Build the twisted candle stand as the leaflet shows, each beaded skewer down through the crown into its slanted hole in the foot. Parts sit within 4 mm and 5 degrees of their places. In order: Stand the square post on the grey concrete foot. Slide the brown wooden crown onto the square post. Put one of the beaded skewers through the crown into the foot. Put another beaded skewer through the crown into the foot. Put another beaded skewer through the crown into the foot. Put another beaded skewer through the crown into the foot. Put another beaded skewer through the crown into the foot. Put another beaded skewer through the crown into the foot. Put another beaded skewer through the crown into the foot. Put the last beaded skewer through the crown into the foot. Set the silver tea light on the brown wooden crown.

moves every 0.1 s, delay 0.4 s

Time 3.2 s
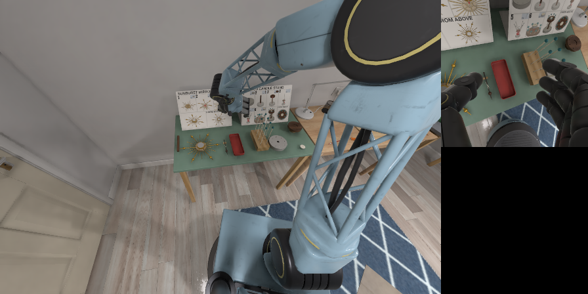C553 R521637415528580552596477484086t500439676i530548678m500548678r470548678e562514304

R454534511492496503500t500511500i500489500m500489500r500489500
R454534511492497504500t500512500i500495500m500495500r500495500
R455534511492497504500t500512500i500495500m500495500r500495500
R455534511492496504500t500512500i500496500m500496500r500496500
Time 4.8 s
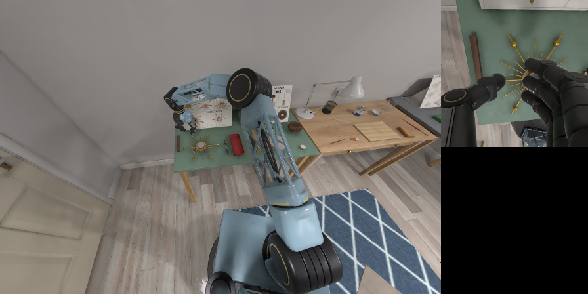C553 R443690428507599511599492512028t500473675i530524678m500524678r470524678e532576361

R478530506497498503500e458544492
R489527504e466533492
R496519502e475520492
R500512501
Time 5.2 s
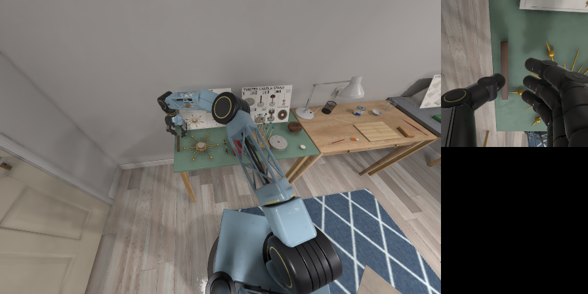C553 R426703430502600501598498517028t500473675i530524678m500524678r470524678e519599365

R502506501500500501500
hold
hold
hold
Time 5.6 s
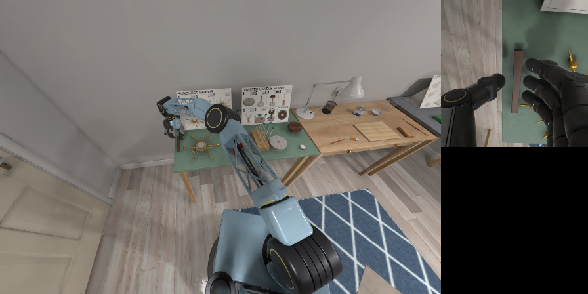C553 R423711431501600500598499518028t500473675i530524678m500524678r470524678e515606364

hold
hold
R502502501
R503502501
hold
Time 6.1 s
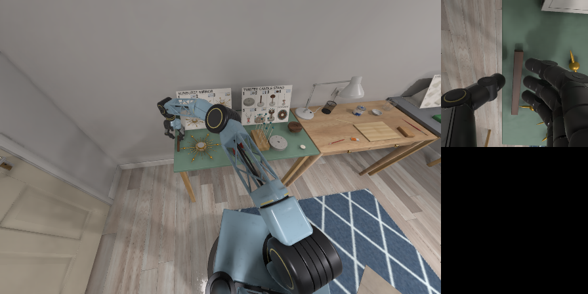C553 R423712431500600500598500518028t500473675i530524678m500524678r470524678e515607364

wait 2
R502502500
R502504500
R503505501
R504506501
R504506501
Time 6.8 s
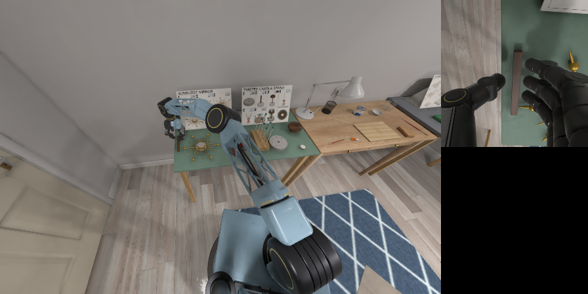C553 R423712431500600500598500518028t500473675i530524678m500524678r470524678e515607365

R503507501
R502507502
R502507501
R502506500
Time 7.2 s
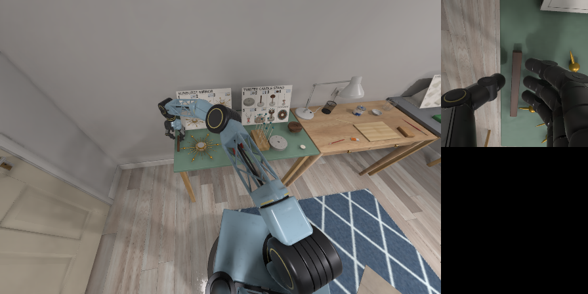C553 R424713431500600500598500518028t500473675i530524678m500524678r470524678e516607365

R502506500
R502506501
R501505501
R501504501
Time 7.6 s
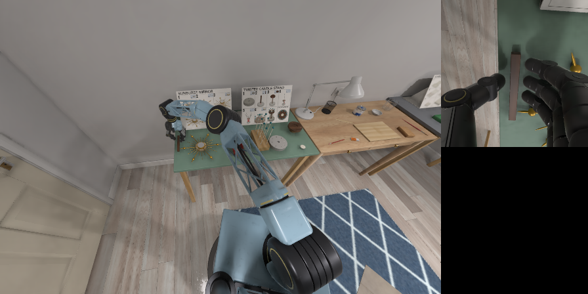C553 R424715432500600500598500518028t500473675i530524678m500524678r470524678e515609365

R501504500
R502504500
R502504500
R502504501
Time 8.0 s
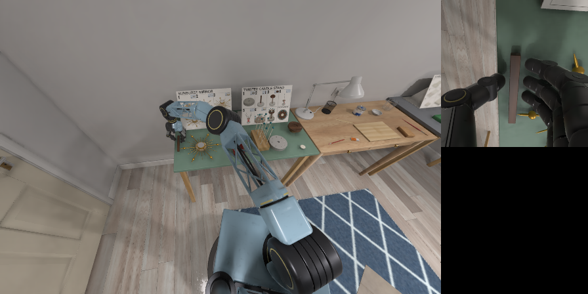C553 R424717432500600500598500518028t500473675i530524678m500524678r470524678e515610365

R502504500
R502504500
R502501500
hold
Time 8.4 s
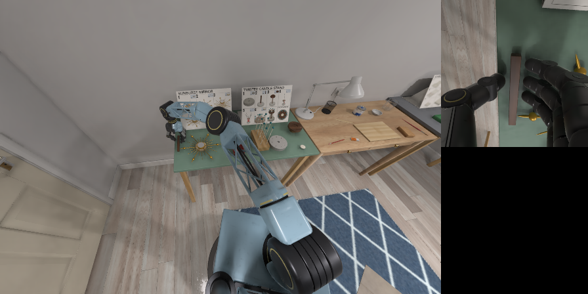C553 R424718432500600500598500518028t500473675i530524678m500524678r470524678e515610365

hold
hold
hold
hold
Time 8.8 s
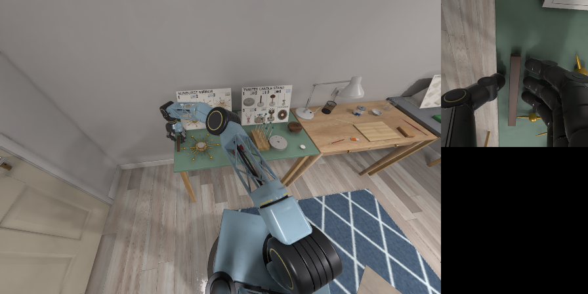C553 R424719432500600500598500518028t500473675i530524678m500524678r470524678e515611365

R501500501
Ri500499500m500499500r500499500
Rt500504500i500495500m500495500r500495500
Rt500508500i500492500m500492500r500492500
Rt500510500i500494500m500494500r500491500
Rt500504500i500495500m500495500r500495500
Ri500496500m500496500r500496500
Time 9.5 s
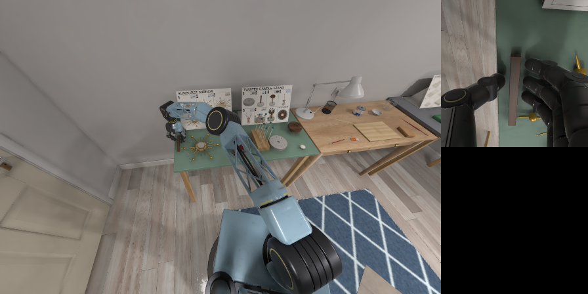C553 R424718432500600500598500518027t500473675i530524678m500524678r470524678e515611365

Rt500504498i500498499m500498499r500498499
Rt500510496i500496498m500496498r500496498
Rt500515494i500494497m500495497r500494497
Rm500494498
Ri500493498m500493498r500493498
